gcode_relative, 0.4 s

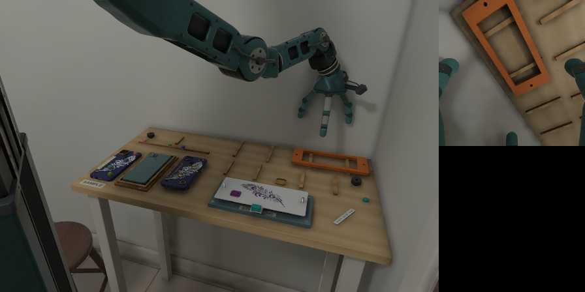R 693 120 132, 0 0 -100, -96 26 0, 148, tips 0 -82 153, 71 41 152, -71 41 153. Base. Camera 28 -495 483, 40 80 -46, 89 -45 0

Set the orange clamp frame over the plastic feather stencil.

G91 G1 X0.0 Y0.0 Z-37.2
